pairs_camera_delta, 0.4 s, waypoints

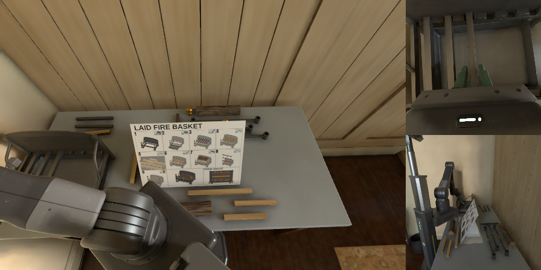R -614 181 745, 0 6 100, 100 -1 1, 26. Base. Camera 810, 0 -55 -83

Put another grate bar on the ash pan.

position x=+8 y=-56 z=-64 rotation rx=-1.2 ry=+1.8 rz=+2.7 | base forward=+0 left=+0 turn_left=+0.0
